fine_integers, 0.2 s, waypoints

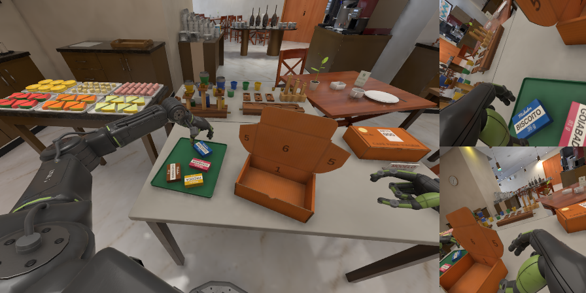R 507 -258 959, -5 88 -46, 98 14 16, 52, tips 15 13 124, 24 81 125, 6 80 125, -10 40 66, -21 39 59. L 568 346 875, 7 15 -99, -89 46 1, 72, tips 15 -4 125, 24 -90 125, 7 -90 126, -10 -40 66, -21 -39 59. Base. Head 25 42. Camera 98 35 1338, 67 31 -67, 42 -91 0
50715,-25777,95907,-13749,-17489,-10108,5237,1482,1304,12420,2408,8061,12534,618,8020,12477,-996,3992,6600,-2150,3868,5935,56841,34621,87476,-15555,25610,1411,7161,1489,-356,12452,2353,-9018,12511,652,-9016,12556,-967,-3986,6620,-2125,-3876,5918,0,0,0,4347,7338

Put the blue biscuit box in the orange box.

52017,-26411,95529,-14174,-15624,-10450,5173,1490,1371,12415,2404,8066,12531,614,8026,12473,-1001,3991,6579,-2122,3859,5928,56830,34639,87468,-15558,25613,1406,7228,1490,-295,12448,2351,-9037,12510,649,-9034,12557,-976,-4003,6615,-2099,-3889,5936,-8,-17,0,4321,7342
